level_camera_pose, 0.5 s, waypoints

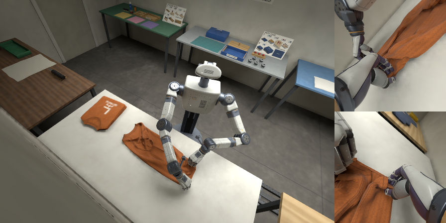R 207 1165 292, 2 100 4, 82 0 -57, 15, tips 15 30 125, 21 60 126, 4 61 125, -12 59 122, -28 60 109. L 268 1165 448, -12 99 -8, 79 14 60, 13, tips 15 -31 124, 21 -61 125, 4 -58 126, -13 -56 122, -27 -59 110. Base. Camera 1183, 5 77 63, 100 -7 0
R552791323502600504582500443015t500500500i500500500m500500500r500500500l500500500 L567791362488599492579514560013t500500500i500500500m500500500r500500500l500500500 B500500500

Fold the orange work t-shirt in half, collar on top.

R552792323502600505582501443000t500504499i500488499m500491500r500490500l500490500 L567792362489599492579514560000t500491500i500510500m500511499r500509500l500511499
